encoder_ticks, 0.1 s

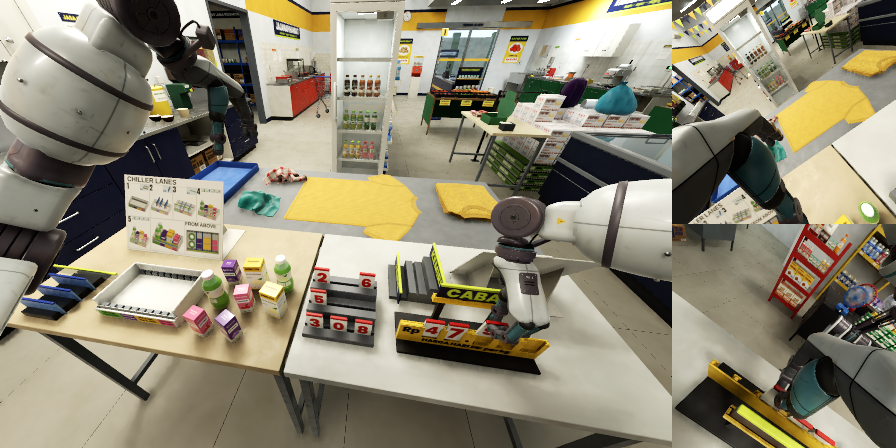R joints 129 52 -122 110 -64 90 41, 552 -285 149, 11 4 -99, -98 -14 -11, 2, tips 22 45 153, 29 69 154, 6 67 154. L joints 90 55 -27 107 63 -105 31, 700 381 479, 0 0 -100, -100 0 0, 119, tips 22 14 152, 30 -130 154, 6 -130 154. Torso joints 484. Base. Camera 198 19 643, 78 17 -60, 22 -98 0
3512,2642,661,3296,1317,3074,2518,2,22,45,153,29,69,154,6,67,154,3069,2676,1737,3267,2768,853,2399,119,22,14,152,30,-130,154,6,-130,154,484,0,0,2048

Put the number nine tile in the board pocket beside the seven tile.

3507,2640,655,3292,1310,3061,2514,0,23,61,148,29,59,150,7,59,151,3070,2675,1737,3267,2768,852,2399,119,22,14,152,30,-130,154,6,-130,154,484,0,0,2048
